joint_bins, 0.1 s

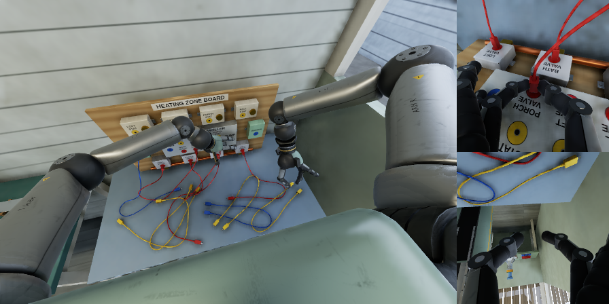R joints 105 43 -137 107 -79 25 -132, 329 -347 187, -57 -14 -81, 12 -99 8, 25, tips 0 -22 145, 23 102 129, 0 20 146, -23 100 131. L joints 67 15 -84 86 -54 -35 50, 601 -90 166, 41 -34 -84, 13 94 -32, 8, tips 0 15 144, 23 -78 145, 0 -10 146, -23 -77 145. Torso joints 856. Base. Camera 126 -19 774, 58 -14 -80, -24 -97 0

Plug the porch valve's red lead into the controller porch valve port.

128 128 128 128 128 128 128 50 128 128 128 128 128 128 128 128 128 128 128 128 128 127 128 126 129 129 127 0 128 125 126 128 128 128 128 132 124 128 128 128 128 128 128 128
